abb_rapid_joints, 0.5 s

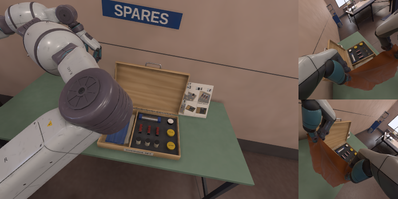R joints 150 25 -99 108 98 -104 125, 626 -2 470, -9 11 -99, 66 -74 -14, 0, tips 21 51 154, 30 64 155, 8 60 154. L joints 136 36 -90 81 112 -73 -13, 795 79 485, -6 7 -100, -50 86 9, 0, tips 18 -51 153, 31 -61 154, 4 -60 154. Torso joints 456. Base. Camera 296 -562 928, 67 31 -67, 52 -84 13
T_ROB_R: MoveAbsJ [150.1,25.2,-98.7,107.6,97.9,-104.3,125.3], vmax, fine, tool0;
T_ROB_R: g_MoveTo 0.0;
T_ROB_R: Set_thumb [21.4,51.0,154.0];
T_ROB_R: Set_index [29.8,64.0,155.2];
T_ROB_R: Set_middle [8.0,60.3,154.5];
T_ROB_L: MoveAbsJ [135.7,35.6,-89.8,80.6,112.3,-73.3,-12.6], vmax, fine, tool0;
T_ROB_L: g_MoveTo 0.0;
T_ROB_L: Set_thumb [18.3,-50.8,153.2];
T_ROB_L: Set_index [30.5,-60.6,154.3];
T_ROB_L: Set_middle [4.3,-59.7,153.7];
Set_torso [455.6];
Set_base [0.0,0.0,0.0];

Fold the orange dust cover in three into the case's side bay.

T_ROB_R: MoveAbsJ [150.1,24.8,-99.0,107.1,98.2,-104.9,125.9], vmax, fine, tool0;
T_ROB_R: g_MoveTo 0.5;
T_ROB_R: Set_thumb [26.8,92.0,133.8];
T_ROB_R: Set_index [28.0,36.3,142.3];
T_ROB_R: Set_middle [6.7,47.7,147.6];
T_ROB_L: MoveAbsJ [135.9,35.2,-89.8,80.4,111.8,-73.3,-12.6], vmax, fine, tool0;
T_ROB_L: Set_thumb [26.5,-89.5,134.2];
T_ROB_L: Set_index [27.8,-35.2,141.4];
T_ROB_L: Set_middle [6.9,-48.5,147.6];
Set_base [0.1,-0.1,0.0];
